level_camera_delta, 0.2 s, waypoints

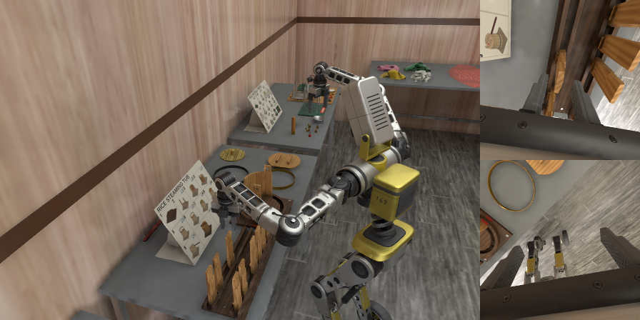R 381 715 1773, 0 100 0, 77 0 64, 110. L -83 918 1086, 0 100 0, 94 0 -34, 34. Base. Camera 1117, -2 50 87, 100 4 0

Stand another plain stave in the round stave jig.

R500500500 L499500491499500500500
